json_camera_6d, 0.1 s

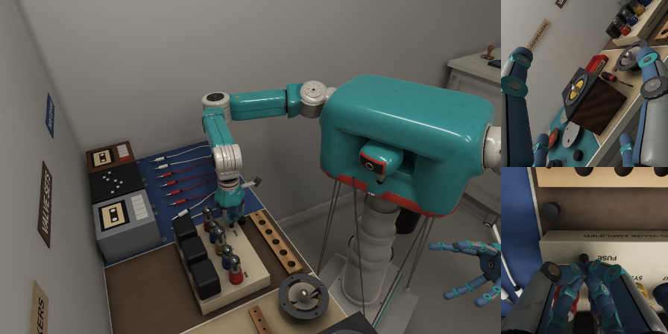R -57 152 977, 2 81 58, -33 55 -76, 1, tips 0 -6 122, 5 0 123, 0 8 122, -9 0 123. L 415 212 669, -99 17 -3, -11 -49 87, 126, tips 0 73 123, 73 0 123, 0 -73 123, -73 0 123. Base. Camera 783, -5 -81 -59
{"right": {"position": [-0.057, 0.152, 0.977], "rotation": [0.943, 0.183, -0.279, -0.333, 0.554, -0.763], "gripper": 0.001, "thumb": [0.000, -0.006, 0.122], "index": [0.005, 0.000, 0.123], "middle": [0.000, 0.008, 0.122], "ring": [-0.009, 0.000, 0.123]}, "left": {"position": [0.415, 0.212, 0.669], "rotation": [-0.130, -0.856, -0.500, -0.107, -0.489, 0.866], "gripper": 0.126, "thumb": [0.000, 0.073, 0.123], "index": [0.073, 0.000, 0.123], "middle": [0.000, -0.073, 0.123], "ring": [-0.073, 0.000, 0.123]}, "base": [0.000, 0.000, 0.000]}

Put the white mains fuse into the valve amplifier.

{"right": {"position": [-0.057, 0.154, 0.980], "rotation": [0.943, 0.182, -0.280, -0.333, 0.553, -0.764], "gripper": 0.000, "thumb": [0.000, 0.004, 0.116], "index": [-0.011, 0.000, 0.113], "middle": [-0.002, -0.006, 0.114], "ring": [0.009, -0.001, 0.112]}, "left": {"position": [0.415, 0.212, 0.669], "rotation": [-0.130, -0.857, -0.499, -0.107, -0.488, 0.866], "gripper": 0.126, "thumb": [0.000, 0.073, 0.123], "index": [0.073, 0.000, 0.123], "middle": [0.000, -0.073, 0.123], "ring": [-0.073, 0.000, 0.123]}, "base": [0.000, 0.000, 0.000]}
